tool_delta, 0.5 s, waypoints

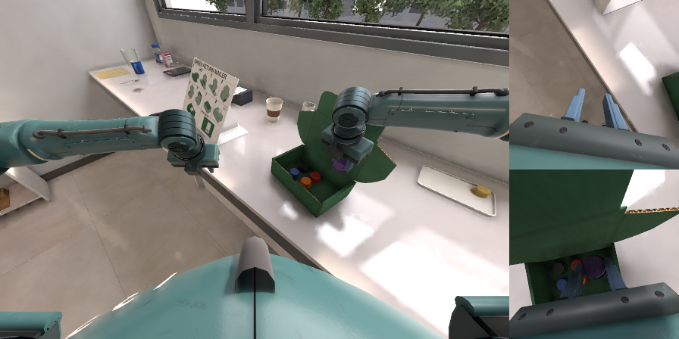R 260 349 367, 33 92 21, 55 0 -84, 37. L -150 360 354, -6 90 43, 100 5 2, 34. Base. Head 0 46. Camera 1324, 0 72 70, 100 0 0

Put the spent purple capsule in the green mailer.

R493489521501500500491 L500500500 B500500500 E500499
